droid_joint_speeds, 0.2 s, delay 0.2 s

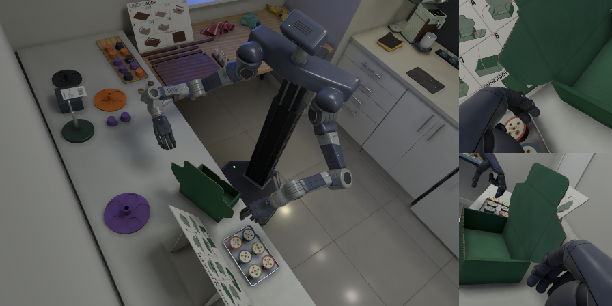R joints 54 51 -44 69 92 -90 -53, 529 -261 154, -2 42 -91, 55 76 34, 24, tips 15 27 124, 21 67 125, 5 66 125, -13 67 122, -28 69 109. L joints 56 59 -70 88 68 -70 -2, 546 218 124, -9 -14 -99, -90 44 1, 75, tips 15 -2 125, 24 -92 125, 6 -92 125, -10 -40 66, -21 -39 60. Torso joints 634. Base. Camera 1215 357 1334, -56 -26 -79, -60 78 16

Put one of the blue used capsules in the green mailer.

[0.00, 0.00, 0.00, -0.01, 0.00, 0.00, 0.00, 0.75, 0.000, 0.000, 0.000, 0.000, 0.000, 0.000, 0.000, 0.000, 0.000, 0.000, 0.000, 0.000, 0.000, 0.000, 0.000, 0.01, -0.13, -0.10, 0.25, -0.78, -0.02, 0.87, 0.21, 0.000, 0.000, 0.000, 0.000, 0.000, 0.000, 0.000, 0.000, 0.000, 0.000, 0.000, 0.000, 0.000, 0.000, 0.000, -0.001, 0.000, 0.000, 0.00]
